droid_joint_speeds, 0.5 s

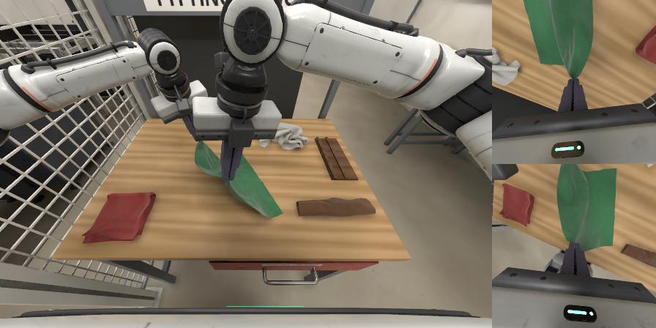R joints 97 14 -77 103 99 -93 77, 373 40 1084, 0 18 -98, 23 -96 -17, 2. L joints 93 33 -87 86 82 -87 -93, 577 161 1025, 23 -1 -97, -54 83 -14, 2. Torso joints 405. Base. Head 0 49. Camera 148 0 1371, 66 0 -75, 0 -100 0

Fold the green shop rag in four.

[0.03, -0.17, 0.14, -0.04, 0.06, 0.15, 0.34, 0.98, 0.12, 0.20, 0.17, 0.06, 0.20, 0.00, -0.59, 0.98, 0.003, 0.000, 0.000, 0.000, 0.00, 0.00]
